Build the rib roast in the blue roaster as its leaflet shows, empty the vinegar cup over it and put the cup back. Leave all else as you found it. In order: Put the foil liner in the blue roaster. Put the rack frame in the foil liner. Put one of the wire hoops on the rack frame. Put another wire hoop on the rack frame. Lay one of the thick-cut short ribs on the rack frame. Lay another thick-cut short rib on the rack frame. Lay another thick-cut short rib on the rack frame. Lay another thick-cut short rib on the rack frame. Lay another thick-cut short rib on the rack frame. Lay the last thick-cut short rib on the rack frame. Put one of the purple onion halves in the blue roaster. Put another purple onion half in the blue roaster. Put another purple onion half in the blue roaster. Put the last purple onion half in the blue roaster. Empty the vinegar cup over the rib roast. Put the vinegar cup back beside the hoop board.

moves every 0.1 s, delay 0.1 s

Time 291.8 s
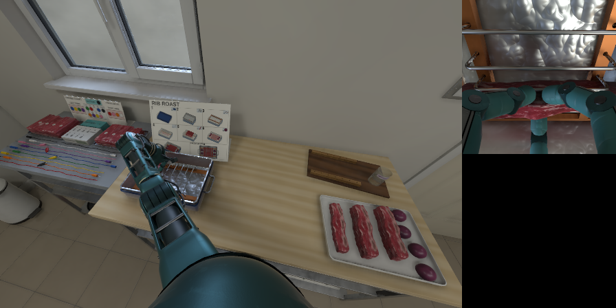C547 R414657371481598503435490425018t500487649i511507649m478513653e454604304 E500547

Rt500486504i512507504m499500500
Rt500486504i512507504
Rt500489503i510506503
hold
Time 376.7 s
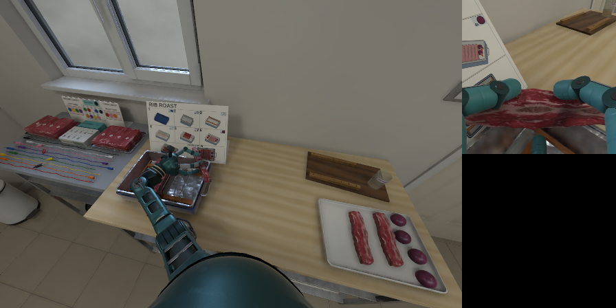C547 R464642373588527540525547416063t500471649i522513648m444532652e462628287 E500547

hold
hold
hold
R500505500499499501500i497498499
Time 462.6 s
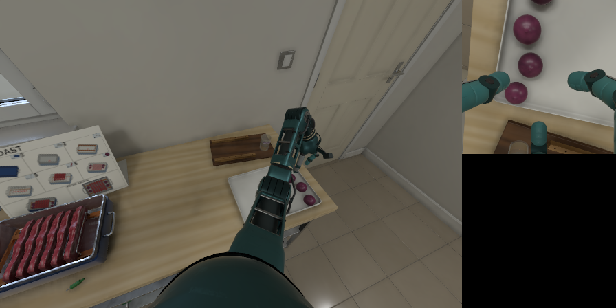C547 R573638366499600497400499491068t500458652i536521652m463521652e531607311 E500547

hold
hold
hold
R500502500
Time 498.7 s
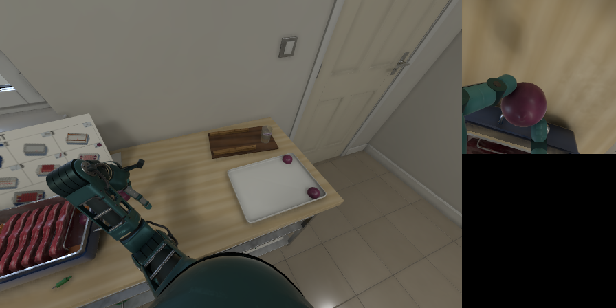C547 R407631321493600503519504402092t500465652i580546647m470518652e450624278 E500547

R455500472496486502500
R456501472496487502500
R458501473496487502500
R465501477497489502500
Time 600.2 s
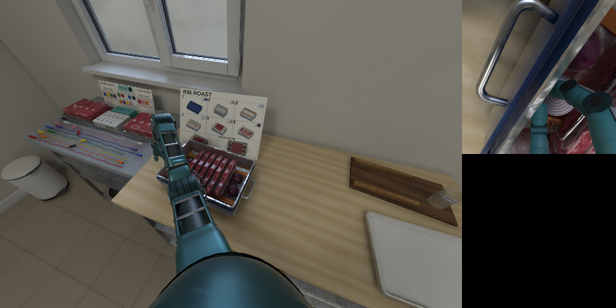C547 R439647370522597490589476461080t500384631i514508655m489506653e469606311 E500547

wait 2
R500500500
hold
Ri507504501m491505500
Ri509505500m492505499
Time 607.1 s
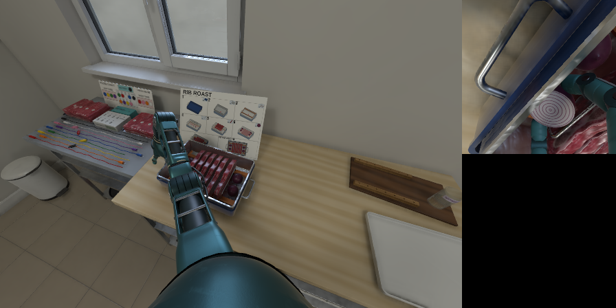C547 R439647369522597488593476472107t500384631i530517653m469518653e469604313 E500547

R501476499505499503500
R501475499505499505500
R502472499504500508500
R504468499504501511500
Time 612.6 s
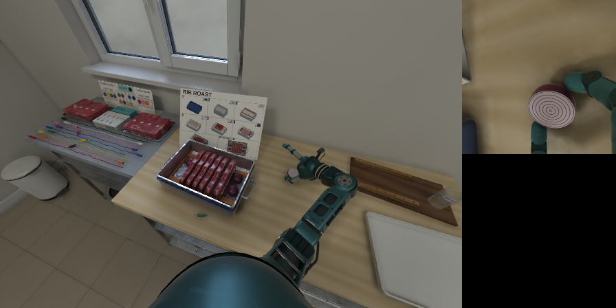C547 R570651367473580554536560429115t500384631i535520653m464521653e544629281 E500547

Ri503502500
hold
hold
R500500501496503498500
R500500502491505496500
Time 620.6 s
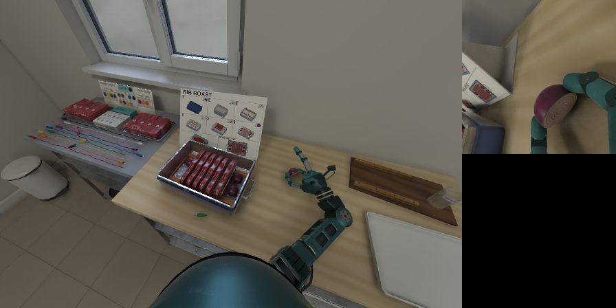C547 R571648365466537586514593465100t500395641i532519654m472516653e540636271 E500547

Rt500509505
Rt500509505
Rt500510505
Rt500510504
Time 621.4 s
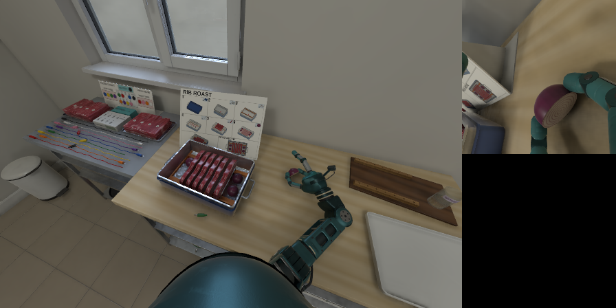C547 R571648365466537586514593465085t500417651i532519654m472516652e540636271 E500547

Rt500510502
Rt500511502
Rt500511502
Rt500511501
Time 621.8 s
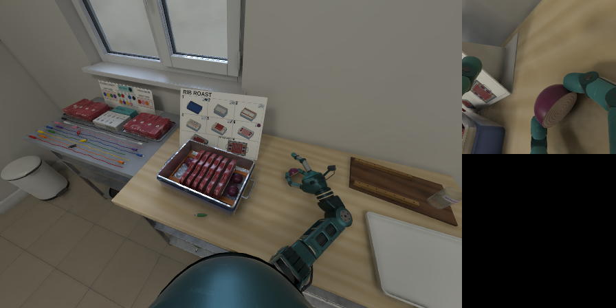C547 R571648365466537586514593465076t500430654i532519654m472516652e540636271 E500547

Rt500511501
Rt500511500
hold
hold
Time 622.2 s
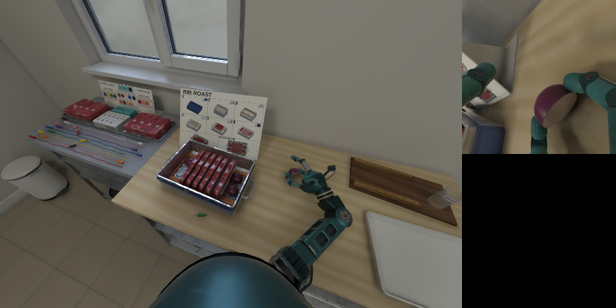C547 R571648365466537586514593465067t500444656i532519654m472516652e540636271 E500547

hold
Rt500510499
Rt500509500
Rt500508500
Rt500506500
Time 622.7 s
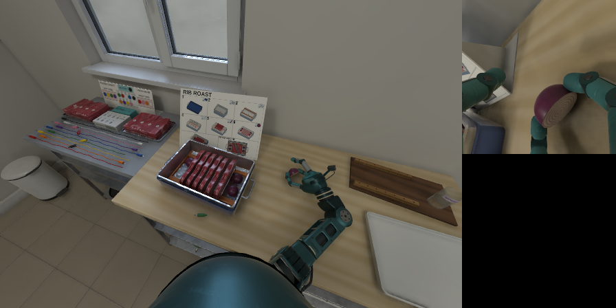C547 R571648365466537586514593465060t500454655i532519654m472516652e540636271 E500547

Rt500506500
Rt500506500
Rt500506500
hold
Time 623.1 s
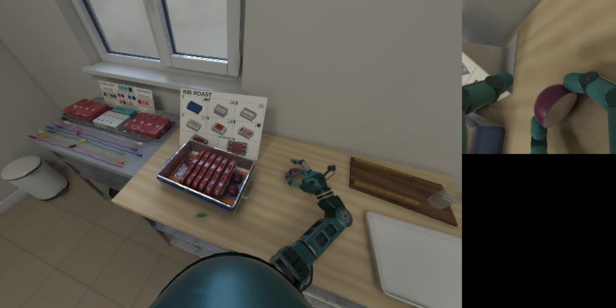C547 R571648365466537586514593465055t500462655i532519654m472516652e540636271 E500547

hold
hold
Rt500507499
hold
Rt500508498
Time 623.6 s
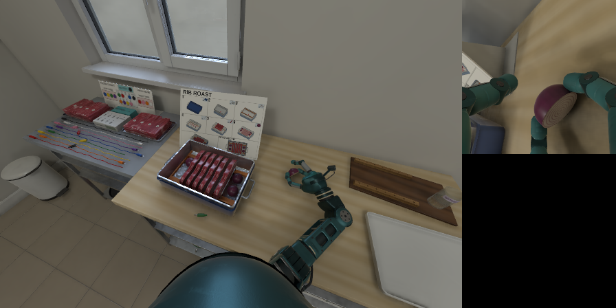C547 R571648365466537586514593465052t500467655i532519654m472516652e540636271 E500547

Rt500508498
Rt500507499
Rt500506499
Rt500506499
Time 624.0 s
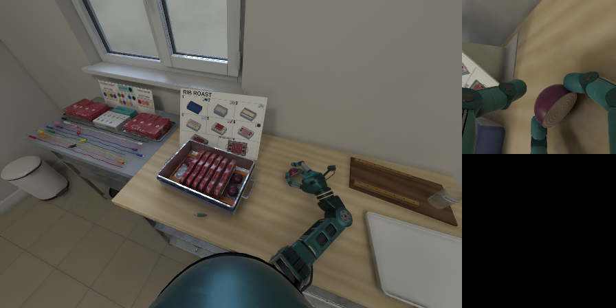C547 R571648365466537586514593465045t500477653i532519654m472516652e540636271 E500547

Rt500507498
hold
hold
hold
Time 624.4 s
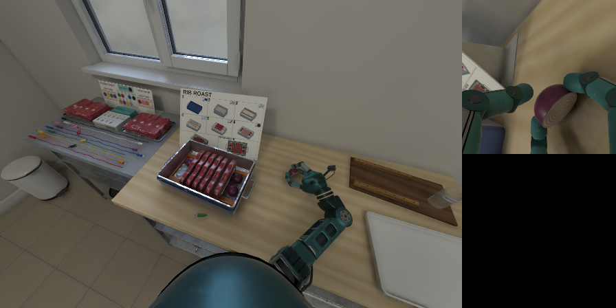C547 R571648365466537586514593465040t500485651i532519654m472516652e540636271 E500547

Rt500504500
hold
Rt500504500
Rt500504500
Rt500504500
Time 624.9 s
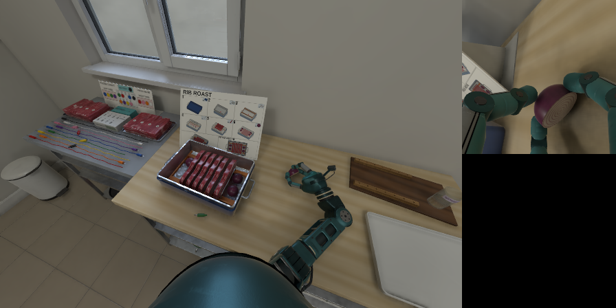C547 R571648365466537586514593465036t500490651i532519654m472516652e540636271 E500547

Rt500504499
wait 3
Rt500494502i505503500m496502500
hold
Rt500494502i505503500m496502500
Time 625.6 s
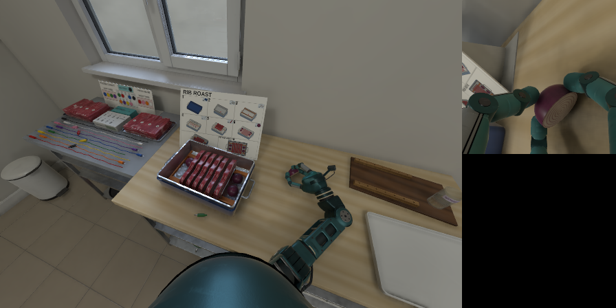C547 R571648365466537586514593465036t500491651i533519654m472516652e540636271 E500547

Rt500498500i505503500m495503500
Rt500501499i504502499
Rt500503499i502501499m495503500
Rm495503500
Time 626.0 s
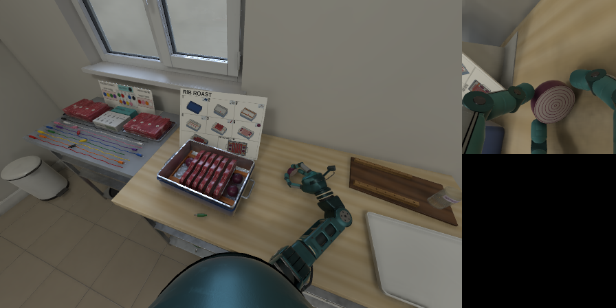C547 R571648365466537586514593465049t500486653i539523654m466519653e540636271 E500547

hold
Rt500502500m496502500
hold
Rt500503499
Rt500502499
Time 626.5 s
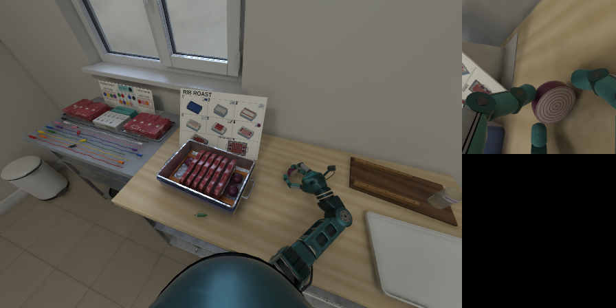C547 R571648365466537586514593465052t500488653i540523653m461523652e540636271 E500547

hold
R501501499t500501499
R501501498t500500499
R502501496t500499500
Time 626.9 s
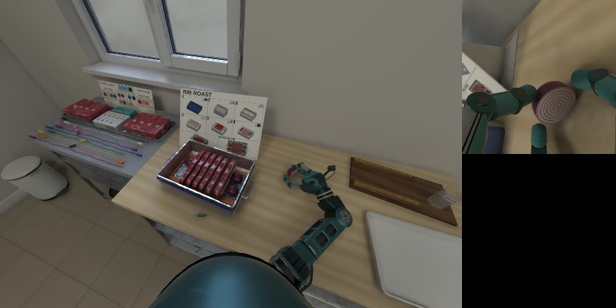C547 R572648365466537586514593465052t500488653i540523653m460523652e540636271 E500547

R503500495
R503500494
R503500494t500501500
R503500494t500502500
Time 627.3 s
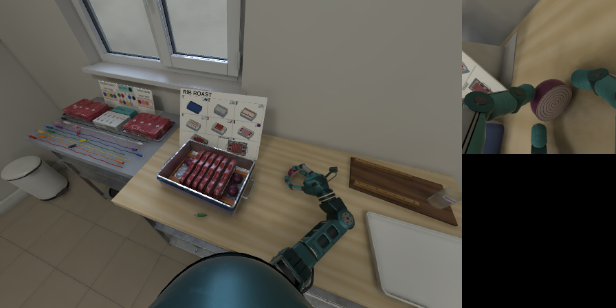C547 R573648363466537586514593465053t500487653i540523653m460523652e540636270 E500547

R503500494t500503500
R503501494t500504500
R503501494t500504499
R503501494t500504498
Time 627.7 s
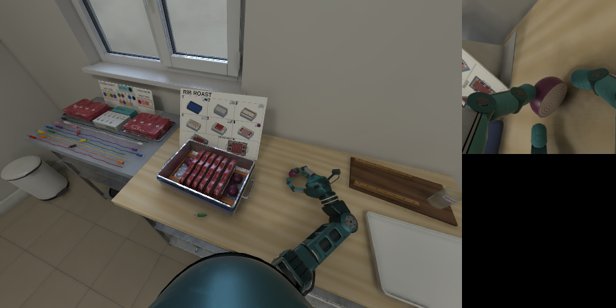C547 R574648360466537586514593465053t500488653i540523653m460523652e541636269 E500547

R503501495t500502497
R503501495t500499498
R503501495
Rt500496501
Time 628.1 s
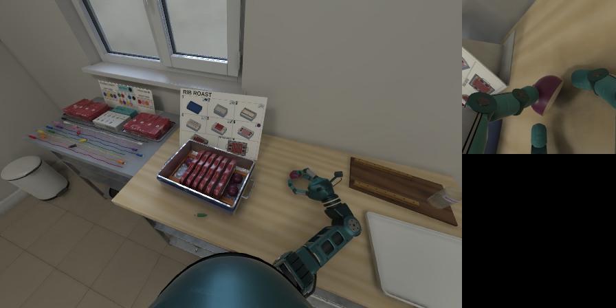C547 R575648358466537586514593465051t500490651i540523653m460523652e541636268 E500547

Rt500498502
Rt500499501
Rt500501501
R500497500t500488501i488493500m512493500
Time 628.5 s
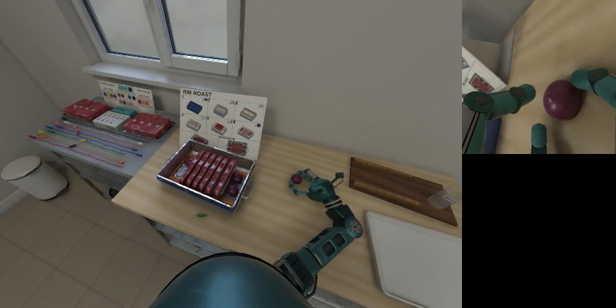C547 R576649357466537586514593465053t500487652i540523653m460523652e541636268 E500547

R500485501495500498500t500475500i493496500m507496500
R499474503489499495500t500474500i499499500m501499500
R497476505483499493500t500481499
R496486506480499491500
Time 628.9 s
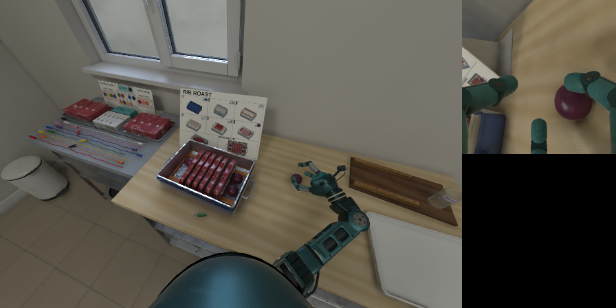C547 R575642358467548581519588456060t500463653i534520653m466520653e541636268 E500547

R495494508478499490500
R495498509477499490500
R496499508476499490500
R496499508476499490500
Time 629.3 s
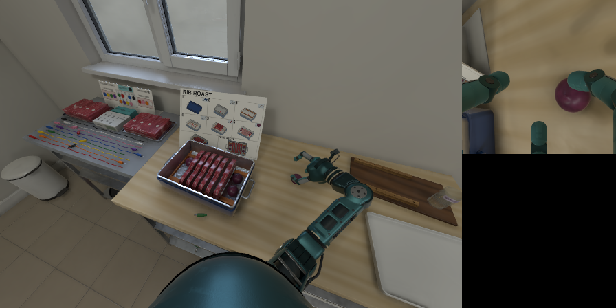C547 R574640360475576560530565430068t500457652i537521653m463521653e544632275 E500547

R496499509476499489500
R495500509476499489500
R495499509477499490500
R495499508478499490500
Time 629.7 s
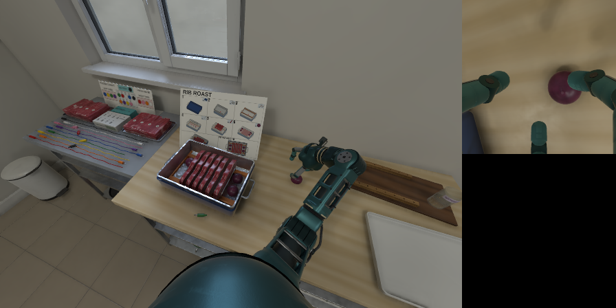C547 R572641363488595529539531413068t500457652i537521653m463521653e545623288 E500547

R496499507481499491500
R497500505486500493500
R498500503493500497500
R499500501498500499500
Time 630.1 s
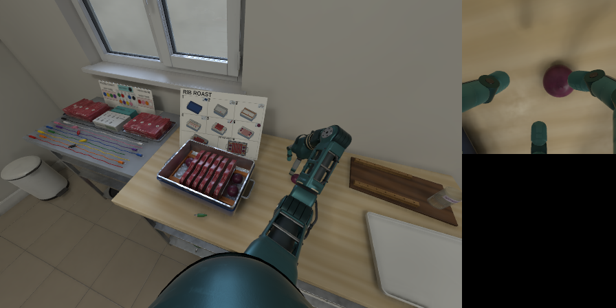C547 R571641365498600504542505409068t500457652i537521653m463521653e544614299 E500547

hold
hold
R505512498500500500500
R509523496
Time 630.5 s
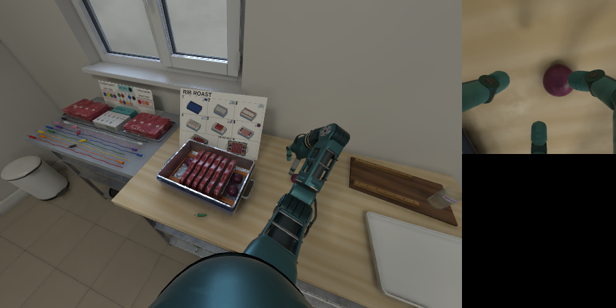C547 R571641365499600504542504409068t500457652i537521653m463521653e543613300 E500547

R508526496
R504522498
R501520499
R500518500
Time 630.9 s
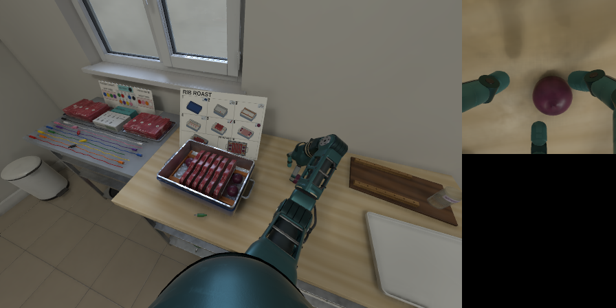C547 R574652364498600503542504409068t500457652i537521653m463521653e543616297 E500547

R500512500
hold
R500501500
hold
Rt500503500i497498500m503499500
R500502500t500508500i492495500m507496500
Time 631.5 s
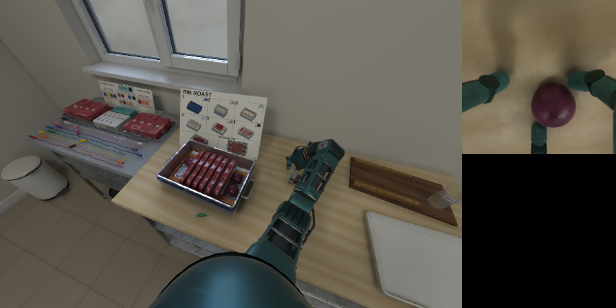C547 R574655364499600504542504409068t500457652i536521653m463521652e543618296 E500547

Rt500512500i489494500m510494500
R500503500t500502499i497498499m503498499
R500504501t500504499i494496498m507496498
R500505501t500505498i490494496m511494497
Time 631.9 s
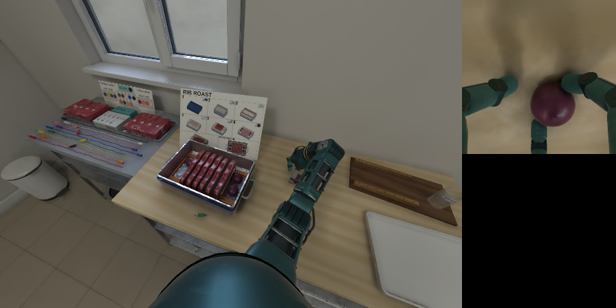C547 R574656364499600504542504409055t500465652i531518653m468519652e543618297 E500547

Rt500507498i489493496m512493497
Ri489494497
R499503500
R499502501
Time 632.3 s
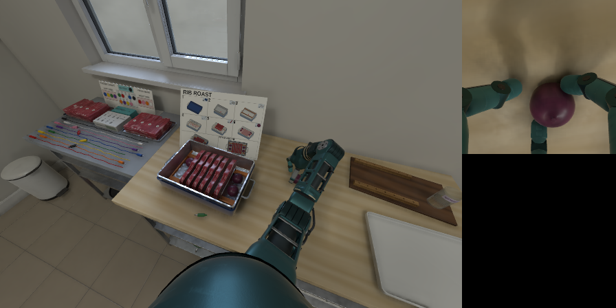C547 R574656364499600503542504409049t500472650i530517652m469518652e543618297 E500547

R500499501500500500500
R500489501
R500478500
R500472500
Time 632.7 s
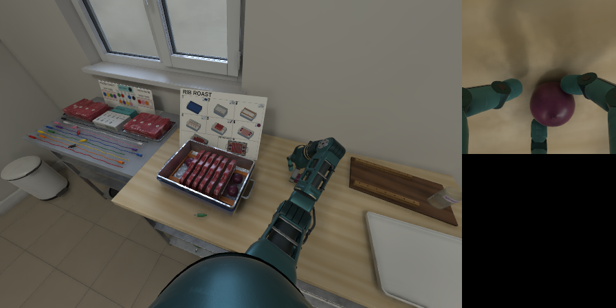C547 R574653364499600503542503409049t500472650i530517652m469518652e543617297 E500547

R499475499
R500485500
hold
R500500500
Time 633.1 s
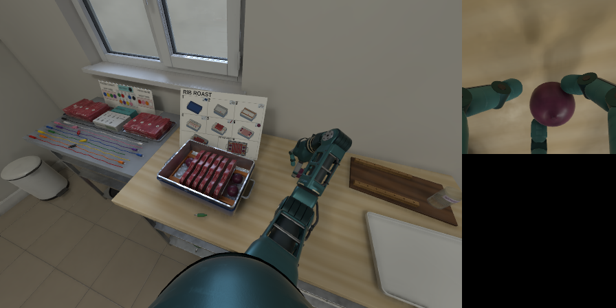C547 R574645364499600504542504409049t500472650i530517652m469518652e544614299 E500547

hold
hold
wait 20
Rt500490503
Rt500492501i494496498m506496498
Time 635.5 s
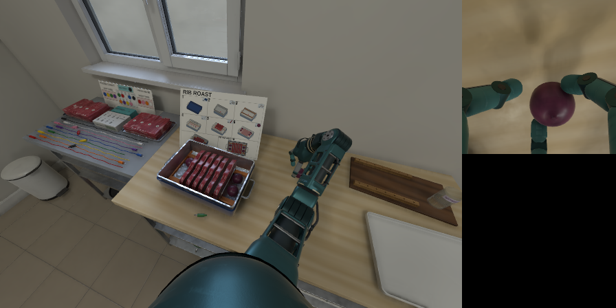C547 R574645364499600503542504409049t500472650i530517652m469518652e544614298 E500547

Rt500492501
Rt500492501
Rt500492501
Rt500492501
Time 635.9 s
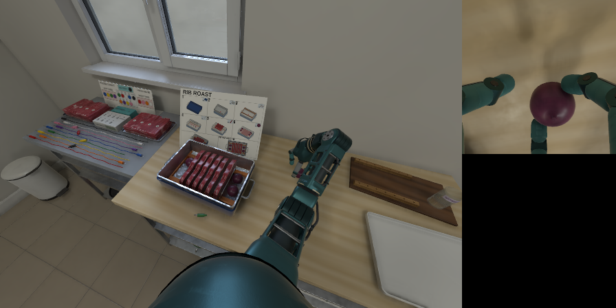C547 R574645364499600503542504409055t500463651i530517652m469518652e544614298 E500547

Rt500491500
Rt500491500
Rt500491500m506497499
Rt500491500
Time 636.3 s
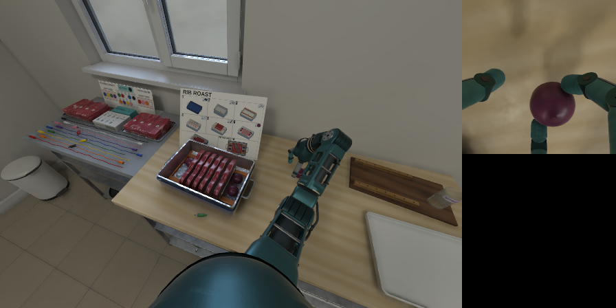C547 R574645364499600503542504409063t500451652i530517652m469518652e544614298 E500547

Rt500491499
hold
R500497500t500472494
R498483500t500472493
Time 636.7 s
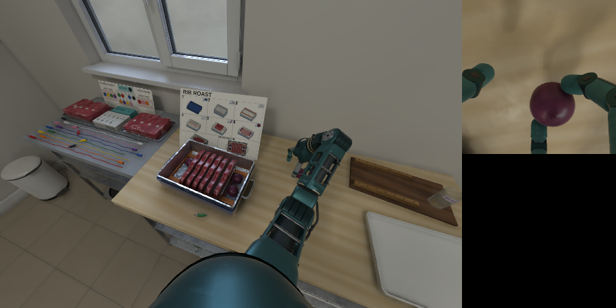C547 R574645364499600503542504409071t500440652i530517652m468518652e544614298 E500547

R494469501500498500500t500476494
R478467503499495500500t500486495
R462474505498492500500t500490497
R451486507498489500500t500491498
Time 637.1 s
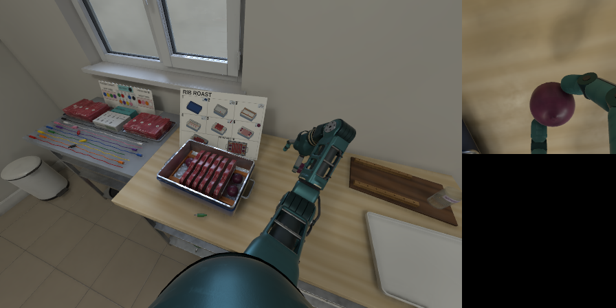C547 R570635364499600503545503411090t500411645i530517652m468518652e544611301 E500547

R447495508498488500500
R445500507498488501500
R446500506498488501500
R446500505498488500500
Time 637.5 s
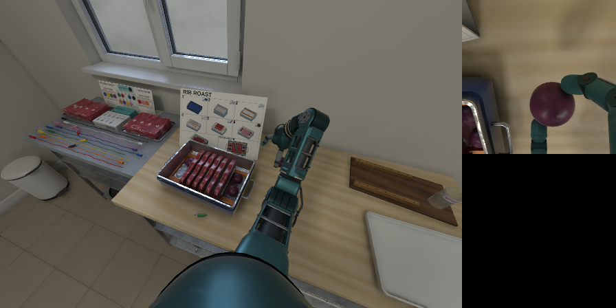C547 R548631367499600500559501420096t500402643i530517652m468518652e534613306 E500547

R445500505499489500500
R445500504500489501500
R445500503500489501500
R446500503499489500500
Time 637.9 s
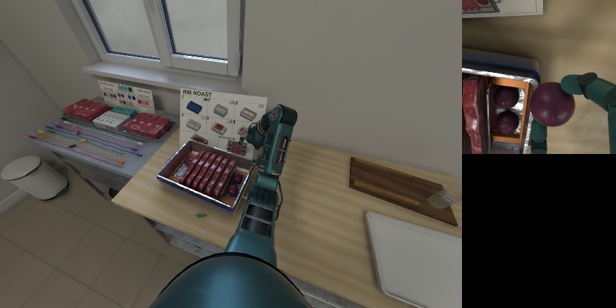C547 R524631369499600499572500431096t500402643i530517652m468518652e522615309 E500547

R446500502498488500500
R445500502498488499500
R444499502498488499500
R445499501498487499500
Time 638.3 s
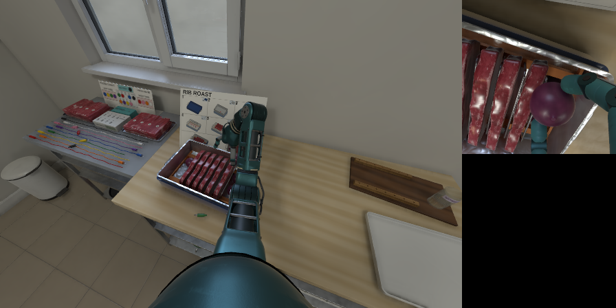C547 R501631370500600496583498445096t500402643i530517652m468518652e509616312 E500547

R446500500498487499500
R445500499497487499500
R445499499497488499500
R445500498498488499500
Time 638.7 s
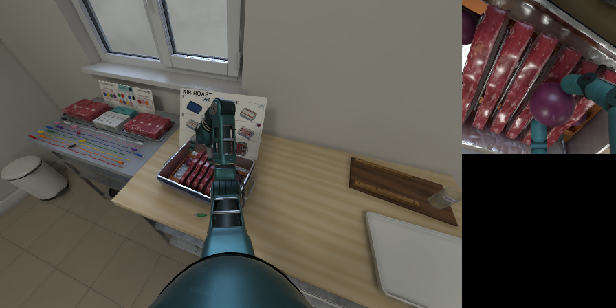C547 R477631370503600493592494462096t500402643i530517652m468518652e495612315 E500547

R445500497499488499500
R446500497499488499500
R448499497498488499500
R458501497499490499500
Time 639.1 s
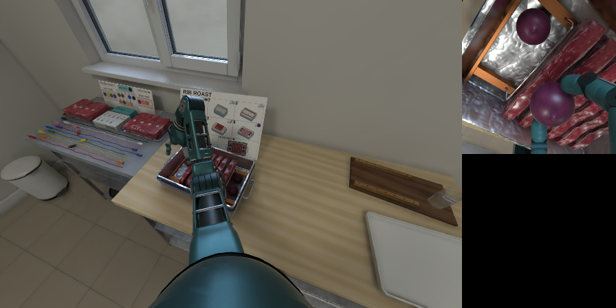C547 R454631369507599491597491479096t500402643i530517652m468518652e481606316 E500547

R469502498499493500500
R484502499500496500500
R495500499
hold
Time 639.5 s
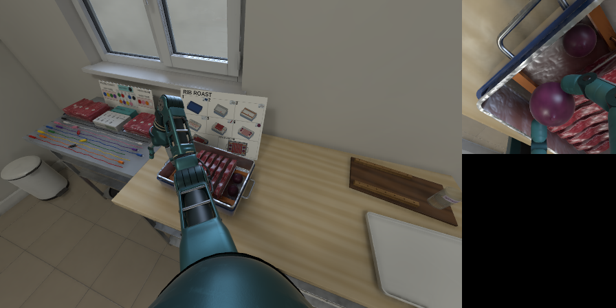C547 R440632368510599490599489491096t500402643i530517652m468518652e473600316 E500547

hold
R500511501
R500522501
R500528500
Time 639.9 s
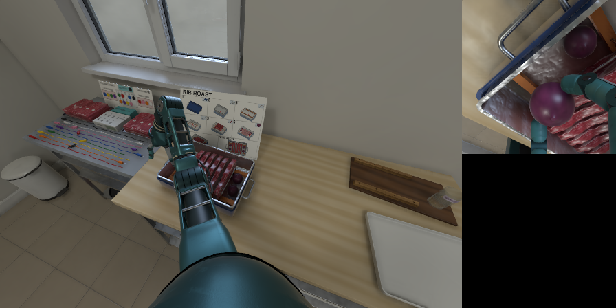C547 R440633368510599491599489491096t500402643i530517652m468518652e473602316 E500547

R500527500
R500525500
R500521500500500501500
R500516500
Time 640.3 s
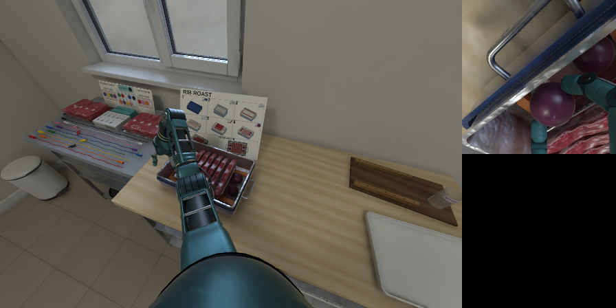C547 R440645368510599490599489491096t500402643i530517652m468518652e474606313 E500547

R500512500
R500510500
R500510500
R500506500
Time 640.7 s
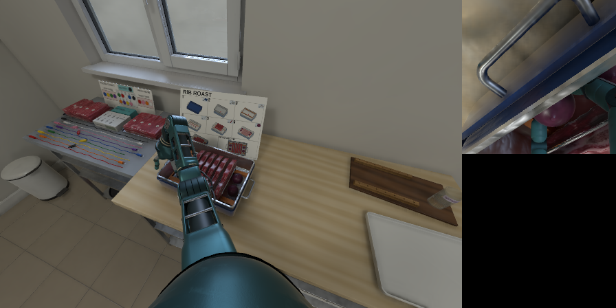C547 R440651368509599490599490491096t500402643i530517652m468518652e475609312 E500547

hold
hold
Rt500491496i506504500m496503500
Ri511506500m493504500
Rt500491495i513507499m490506499
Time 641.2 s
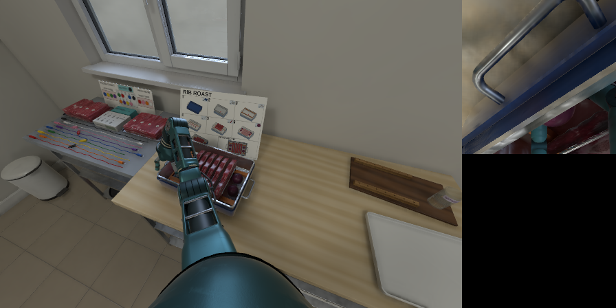C547 R440653368509599490599490491098t500400642i531518652m468518652e475609312 E500547

Rt500491495i506503500m496502500
Rt500492494i499499500m500500501
Rt500492494i494496501m504498502
Rt500491491i491495500m506497501
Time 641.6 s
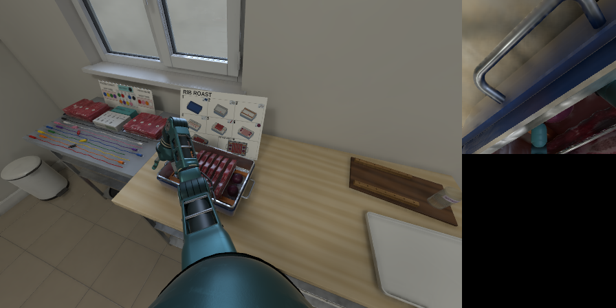C547 R439652368509599490599490491118t500387635i539523652m463522652e475609312 E500547

Rt500493494i496498500m507496500
Rt500496496i499500500m502499500
Rt500498498i502501500m499501499
Rt500501500i502501500m497502499
